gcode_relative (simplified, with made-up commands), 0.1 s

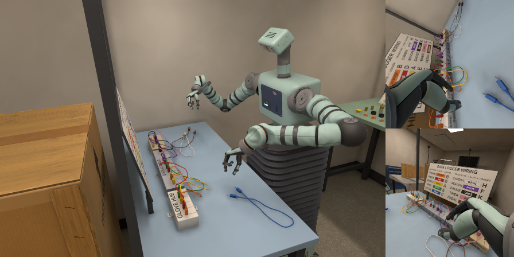R 441 -240 1059, 0 64 -77, 95 25 21, 14, tips 12 21 105, 13 58 106, 5 37 62. L 460 281 952, 29 18 -94, -55 83 -1, 15, tips 13 -20 105, 12 -59 106, 6 -36 62. Base. Camera 841 1091 1535, -25 -88 -40, -95 30 -5

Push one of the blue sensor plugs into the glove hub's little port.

T1 G91 G1 X0.0 Y0.0 Z0.0 A0.0 B0.0 C0.0 S13.5
T2 G91 G1 X-2.6 Y2.7 Z-2.6 A-2.5 B3.1 C6.4 S14.0
